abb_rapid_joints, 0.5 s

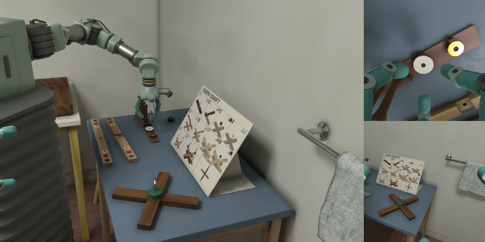R joints 13 29 27 133 -105 95 -119, 390 -198 1169, 43 90 -7, 82 -43 -39, 142, tips 0 -82 147, 71 41 147, -71 41 147. L joints 99 109 -124 98 -119 77 -74, 188 640 857, -1 1 -100, 73 -68 -1, 48, tips 0 32 146, 28 -16 147, -28 -16 147. Torso joints 423. Base. Camera 929 -554 1477, -40 82 -42, 89 45 2
T_ROB_R: MoveAbsJ [13.2,29.2,26.8,133.4,-105.1,95.3,-119.4], vmax, fine, tool0;
T_ROB_R: g_MoveTo 142.1;
T_ROB_R: Set_thumb [0.0,-81.8,146.7];
T_ROB_R: Set_index [70.7,40.8,146.7];
T_ROB_R: Set_middle [-70.7,40.8,146.7];
T_ROB_L: MoveAbsJ [99.1,109.3,-124.3,98.0,-119.4,77.3,-73.5], vmax, fine, tool0;
T_ROB_L: g_MoveTo 48.4;
T_ROB_L: Set_thumb [0.0,32.3,146.4];
T_ROB_L: Set_index [27.7,-16.0,146.8];
T_ROB_L: Set_middle [-27.9,-16.2,146.7];
Set_torso [422.6];
Set_base [0.0,0.0,0.0];

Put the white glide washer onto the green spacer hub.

T_ROB_R: MoveAbsJ [13.2,29.2,26.8,133.4,-105.1,95.3,-119.3], vmax, fine, tool0;
T_ROB_L: MoveAbsJ [100.3,109.2,-127.9,96.5,-117.5,72.9,-73.2], vmax, fine, tool0;
T_ROB_L: Set_thumb [0.0,32.5,146.5];
T_ROB_L: Set_index [27.7,-15.7,146.1];
T_ROB_L: Set_middle [-27.8,-15.9,146.0];
